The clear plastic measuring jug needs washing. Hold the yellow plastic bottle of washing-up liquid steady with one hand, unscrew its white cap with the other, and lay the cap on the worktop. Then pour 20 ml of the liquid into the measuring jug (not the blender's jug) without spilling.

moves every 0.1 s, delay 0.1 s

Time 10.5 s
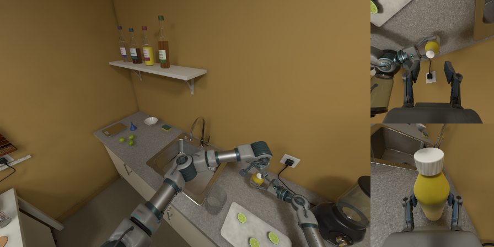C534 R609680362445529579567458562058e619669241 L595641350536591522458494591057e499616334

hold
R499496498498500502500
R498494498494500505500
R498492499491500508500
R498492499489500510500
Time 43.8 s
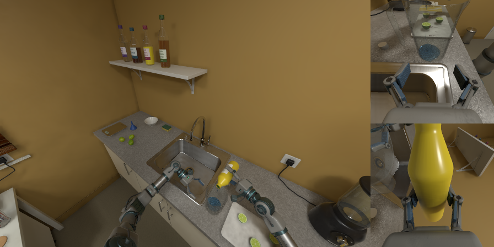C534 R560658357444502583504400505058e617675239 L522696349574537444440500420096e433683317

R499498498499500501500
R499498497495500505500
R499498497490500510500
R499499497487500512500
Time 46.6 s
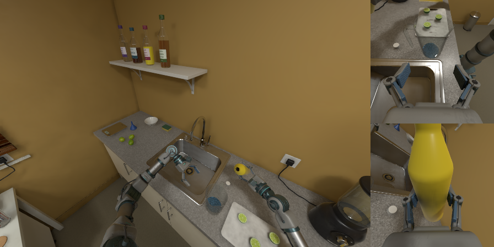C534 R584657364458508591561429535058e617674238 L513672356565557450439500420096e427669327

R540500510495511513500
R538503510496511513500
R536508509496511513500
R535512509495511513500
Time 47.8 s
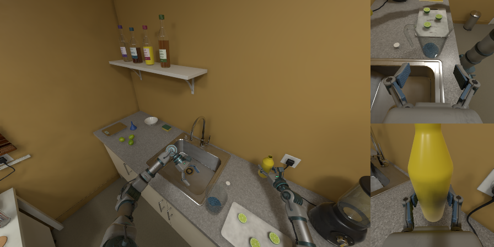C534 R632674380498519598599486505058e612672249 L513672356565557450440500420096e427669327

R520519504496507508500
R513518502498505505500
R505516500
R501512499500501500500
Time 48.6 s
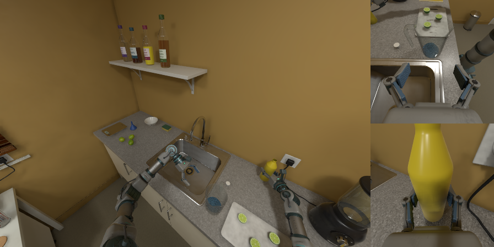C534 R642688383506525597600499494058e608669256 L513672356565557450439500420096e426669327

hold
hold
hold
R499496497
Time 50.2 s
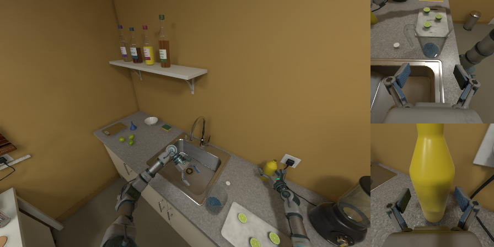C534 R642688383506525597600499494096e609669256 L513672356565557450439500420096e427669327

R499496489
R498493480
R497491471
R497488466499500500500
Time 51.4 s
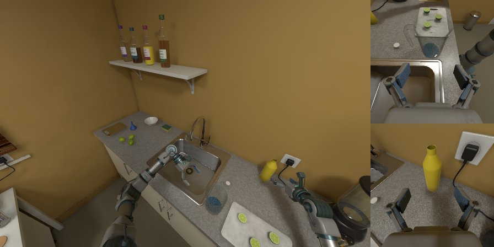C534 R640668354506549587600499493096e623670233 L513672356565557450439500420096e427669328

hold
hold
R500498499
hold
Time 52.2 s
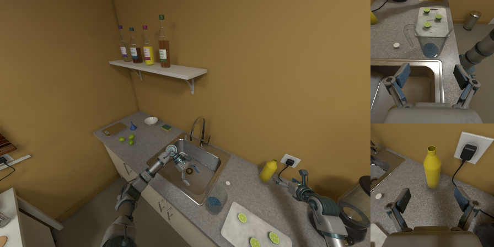C534 R640665352505553585600500494096e625667233 L513672356565557450439500420096e427669328

hold
hold
hold
hold
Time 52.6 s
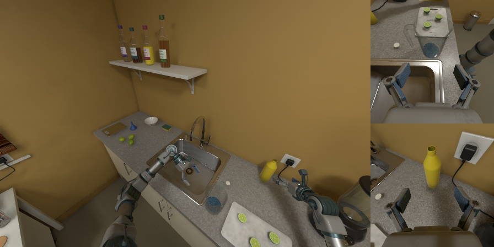C534 R640665353505553585600500494096e625667234 L513672356565557450439500420096e427669328

hold
hold
hold
hold
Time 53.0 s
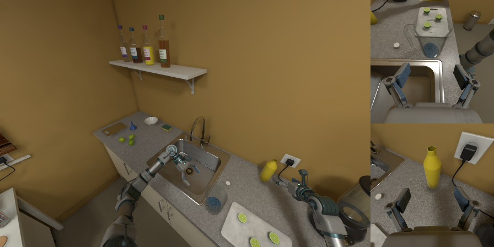C534 R640665353505553585600500494096e625667234 L513672356565557450439500420096e427669328

hold
hold
hold
hold
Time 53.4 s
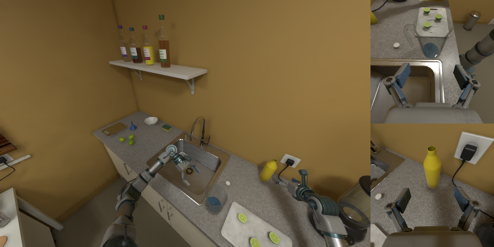C534 R640665353505553585600500494096e625667234 L513672356565557450439500420096e427669328

hold
hold
hold
hold
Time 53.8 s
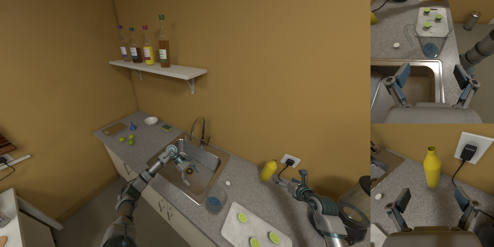C534 R640665353505553585600500494096e625667234 L513672356565557450439500420096e427669328

done
